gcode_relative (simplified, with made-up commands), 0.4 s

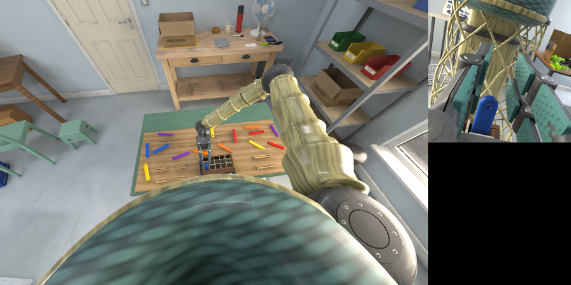R 460 -65 174, -99 14 6, 14 99 0, 26. Base. Head -15 57. Camera 118 -19 849, 53 -14 -83, -26 -97 0

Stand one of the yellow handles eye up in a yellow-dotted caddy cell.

G91 G1 X44.9 Y-19.7 Z-11.4 A-2.7 B-19.0 C0.2 S36.2
